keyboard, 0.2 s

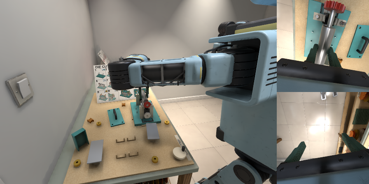R 543 214 888, 0 100 0, -92 0 -39, 110. L 23 383 727, 0 100 0, -99 0 -16, 31. Base. Camera 1359, -1 43 90, 100 3 0

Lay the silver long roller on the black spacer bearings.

L> f13 x12
